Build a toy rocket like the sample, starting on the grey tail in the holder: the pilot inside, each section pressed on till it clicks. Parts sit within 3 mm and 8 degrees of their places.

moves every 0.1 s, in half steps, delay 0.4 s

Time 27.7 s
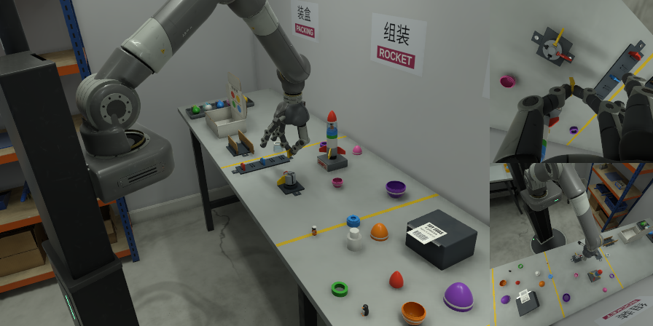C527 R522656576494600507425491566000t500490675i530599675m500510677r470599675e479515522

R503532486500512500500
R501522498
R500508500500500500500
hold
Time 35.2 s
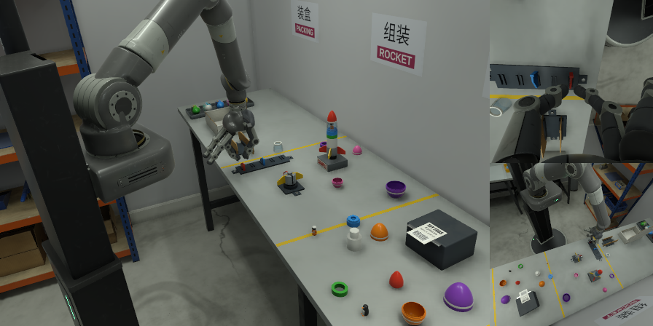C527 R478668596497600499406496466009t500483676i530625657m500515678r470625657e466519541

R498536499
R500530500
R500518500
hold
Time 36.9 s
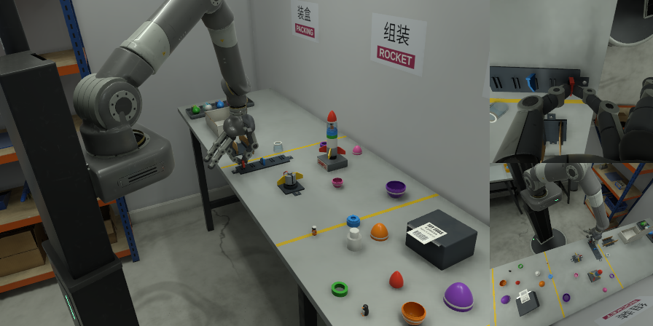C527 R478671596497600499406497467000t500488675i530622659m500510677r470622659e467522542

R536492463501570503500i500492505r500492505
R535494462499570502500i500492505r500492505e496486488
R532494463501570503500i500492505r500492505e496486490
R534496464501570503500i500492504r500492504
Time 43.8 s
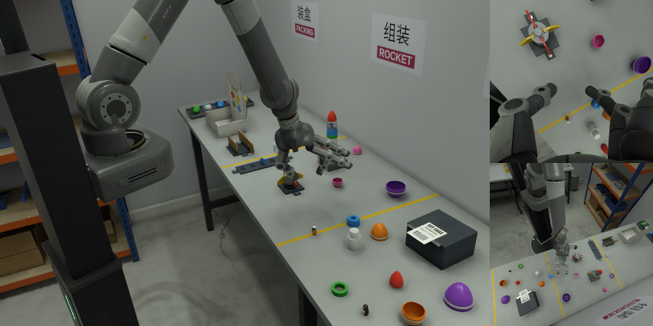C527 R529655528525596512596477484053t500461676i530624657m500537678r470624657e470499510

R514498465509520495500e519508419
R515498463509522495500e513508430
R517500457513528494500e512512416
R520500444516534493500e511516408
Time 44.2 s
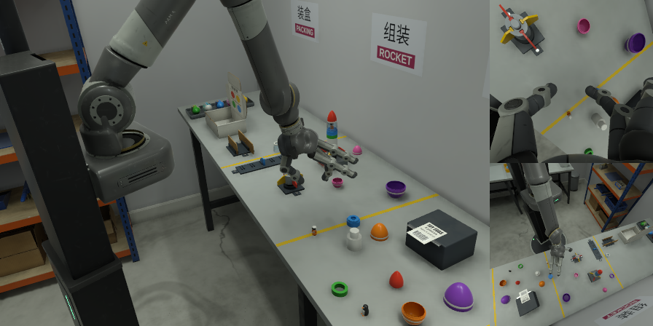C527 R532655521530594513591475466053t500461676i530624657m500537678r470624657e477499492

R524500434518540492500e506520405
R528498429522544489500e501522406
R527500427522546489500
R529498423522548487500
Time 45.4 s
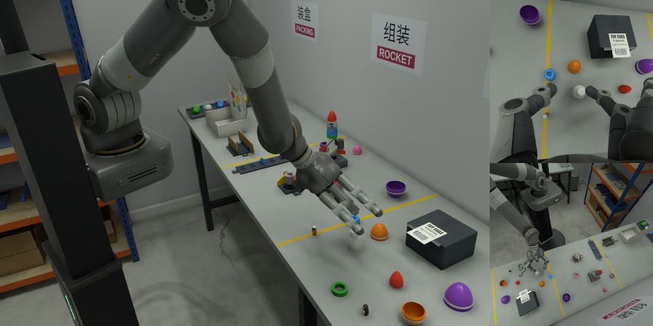C527 R548654480559581508525491404053t500461676i530624657m500537678r470624657e478514433

R498502499
hold
hold
R500510500
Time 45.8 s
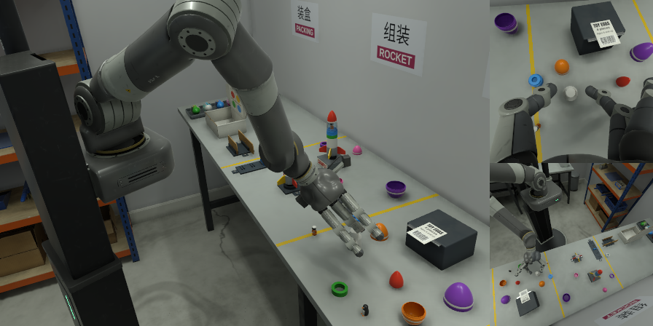C527 R551661474562578505512497401053t500461676i530624657m500537678r470624657e479524424

R500524500
R499534502
R499540502
R498540499
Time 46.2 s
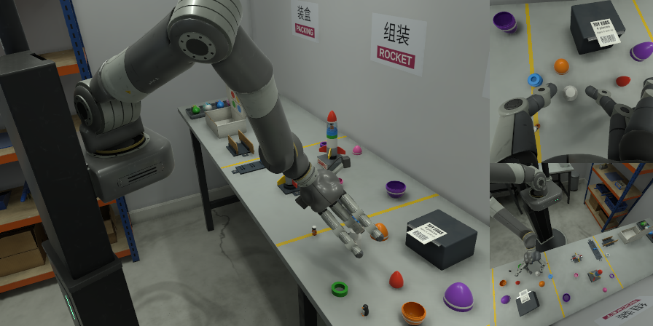C527 R551661474562578505512497401053t500461676i530624657m500537678r470624657e479525423

R501538498
R500536500
R500532500
R498522499
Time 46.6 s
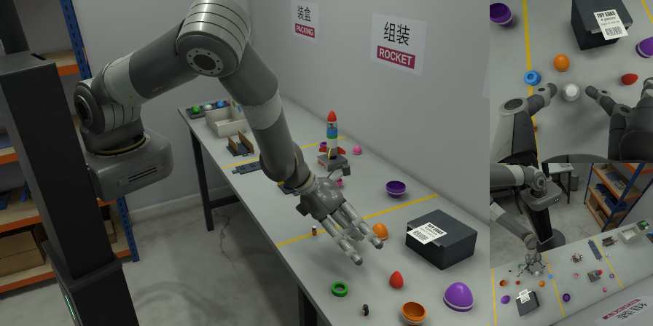C527 R551667474562578505512497401053t500461676i530624657m500537678r470624657e482532422

hold
hold
hold
Rt500501500m500499500
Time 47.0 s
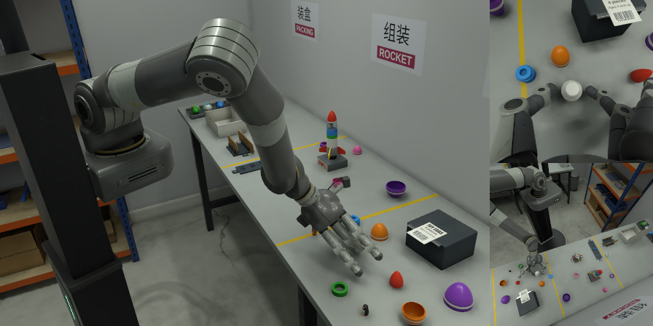C527 R551675474562578505512497401053t500461676i530624657m500537678r470624657e485540420

Rt500505500m500495500
hold
Rt500505500m500495500
Rt500506500m500495500
Rt500506500m500495500
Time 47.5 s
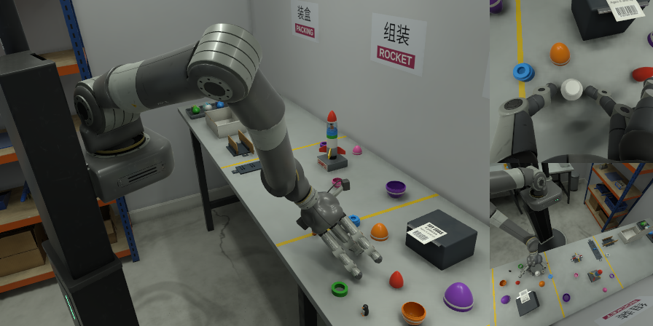C527 R551677474562578505512497401053t500461676i530624657m500537678r470624657e485541420

Rt500506500m500495500
Rt500506500m500495500
Rt500501500m500499500
Rt500503498i500497503m500494498r500497503
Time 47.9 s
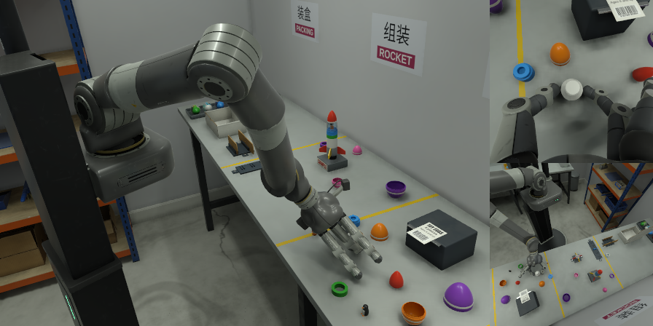C527 R551677474562578505512497401041t500467676i530624657m500531678r470624657e485541420

Rt500504498i500493506m500492497r500493506
R500488500t500506498m500491497
R499468502i500492506m500492498r500492506
R496446509i500492506r500492506
R493426519500498500500i500492506r500492506e477428519
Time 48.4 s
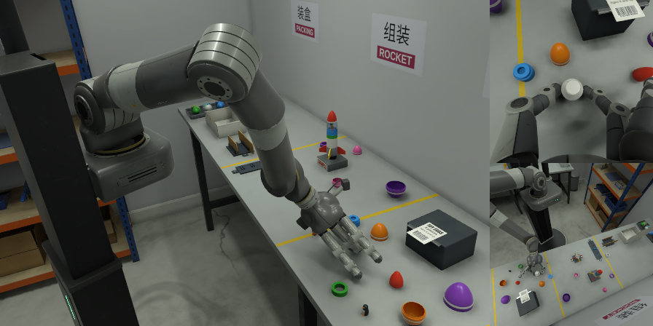C527 R551677474562578505512497401035t500470676i530624657m500529678r470624657e485541420

R484426541500492500500i500492505r500492505
R474440565500488500500i500492505r500493505
R467460582500486500500
R464480591500484500500i500494504r500494503
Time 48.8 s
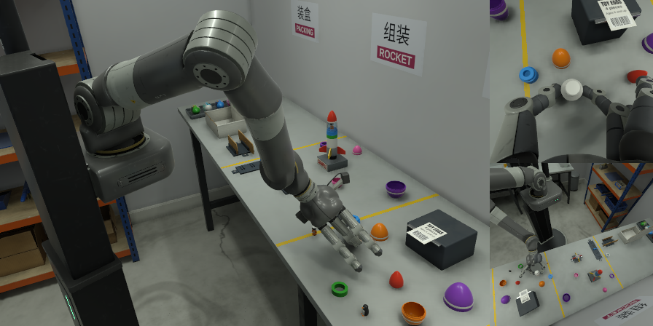C527 R550672474562578505512497401034t500471676i530617664m500527678r470617664e483534422

R463490593500484500500i500495503r500498501e524500538
R463494593500484500500e526504538
R462494595500482500500i500499500r500497501e528504543
R463494593500482500500i500499500r500497501e526502547
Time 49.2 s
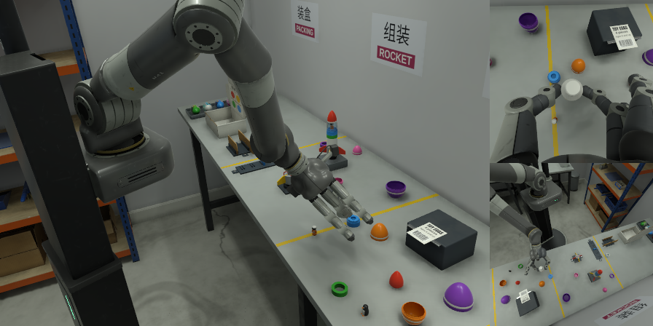C527 R546658485562578509519497402034t500471676i530607670m500528678r470608670e481522429

R461494592500484500500e527502552
R460492594500484500500i500498501r500498501e526504553
R462492595502484501500
R463492593502482501500
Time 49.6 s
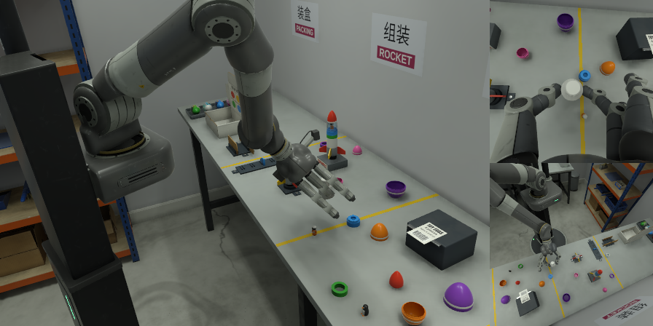C527 R537656506560578517531497405034t500471676i530602673m500528678r470605672e487522439

R463492593500482500500
R463494593500484500500e519506566
R465504587500486500500e522518558
R468518574500486500500e525532551
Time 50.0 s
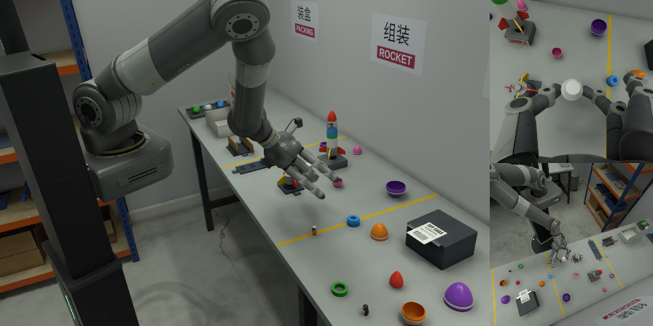C527 R529654527558578524542497409034t500471676i530601674m500528678r470601673e492523451

R479530548500490500500
R492536520
R498528506
R500512500502500501500
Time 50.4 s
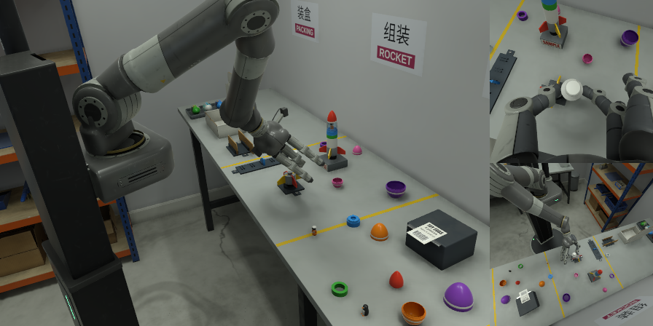C527 R520653550554578532554497416034t500471676i530600674m500528678r470600674e497524465

hold
hold
hold
R502504501
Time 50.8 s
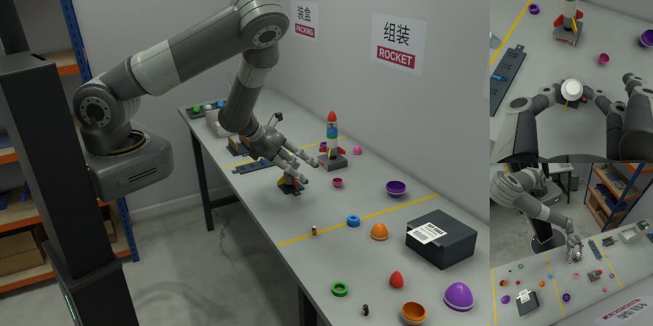C527 R517660556553578534558497419034t500471676i530600674m500528678r470600674e501532471

R501510503
R501516503
R499518502
R499512502
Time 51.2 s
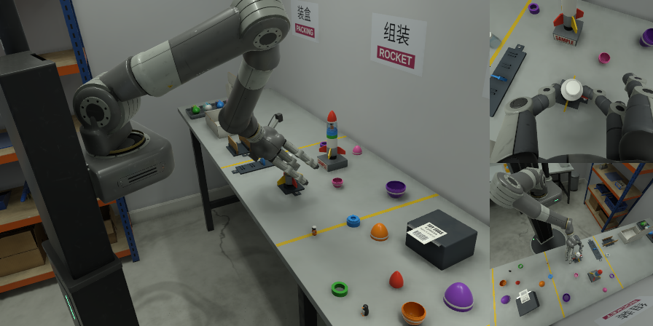C527 R517660556552578535558497419034t500471676i530600674m500528678r470600674e502532470

hold
hold
Rt500508498i500503499m500487497r500502499
Rt500518494i500505497m500473490r500505497
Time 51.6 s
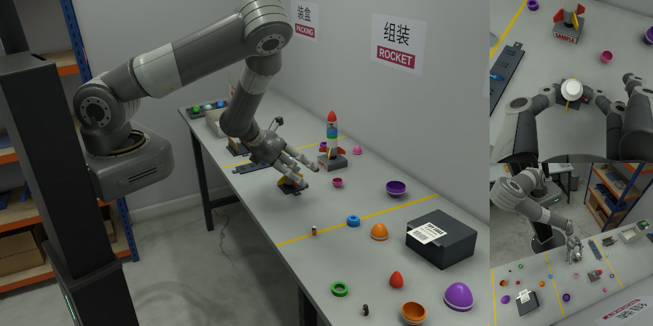C527 R517664557552578535558497419034t500471676i530600674m500528678r470600674e503536471

R500502500t500529489i500503498m500458480r500503498
Rt500533486i500498500m500453475r500499501
R500504500i500495503m500453475r500495503
R500508500i500494503m500452475r500494503
R501512498i500495503r500495502
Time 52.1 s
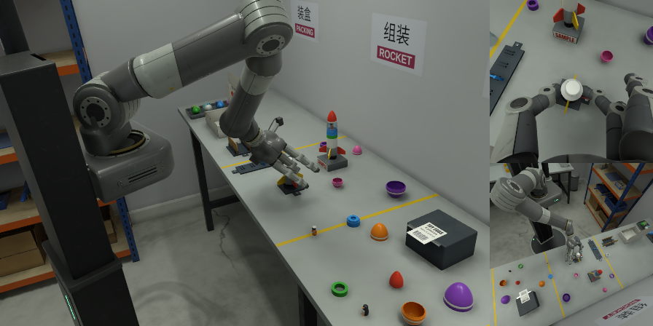C527 R517664557552578534558497419032t500472675i530603673m500527678r470602672e503536471

R501516498i500496502r500496502
R501520498
R501522498
R501524498
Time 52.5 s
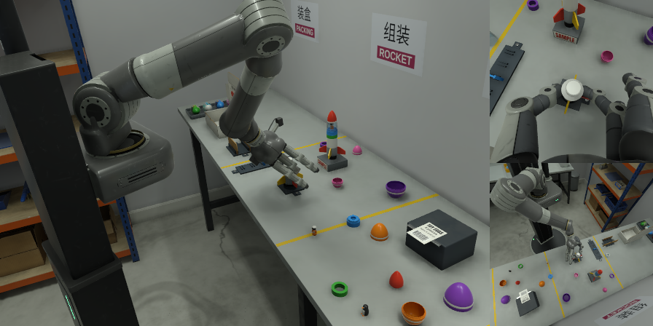C527 R517664557553578535558497419031t500473675i530598675m500527677r470598675e503536471

R501526498
hold
hold
R501516498e504514495
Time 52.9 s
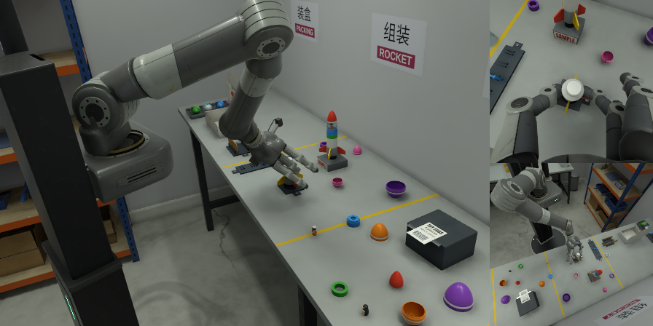C527 R517664557553577535558497419031t500474675i530596676m500527677r470595676e504537472

R501508498
R501504498
R501498498
R500494500
R499492502
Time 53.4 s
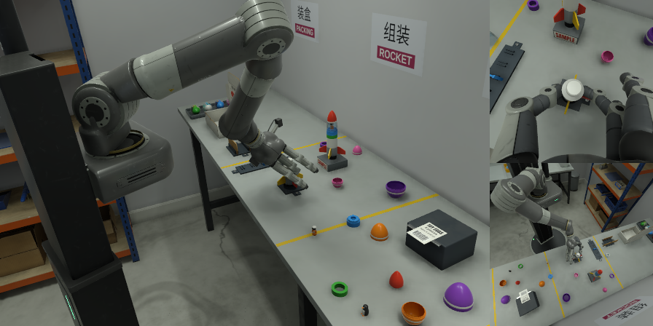C527 R517665557553577535558497419030t500474675i530596676m500527677r470595676e504538471

hold
R500498500
hold
hold
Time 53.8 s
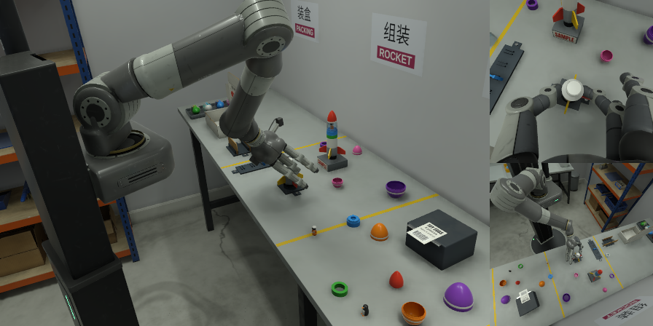C527 R517664557552578534558497418031t500473675i530596676m500527678r470595676e503536471

R500502500t500524490i500499500m500462483
R500506500t500508497m500486496
Rt500499500i500501500m500501500
Rt500498500i500501500m500502500
Rt500497500m500502500
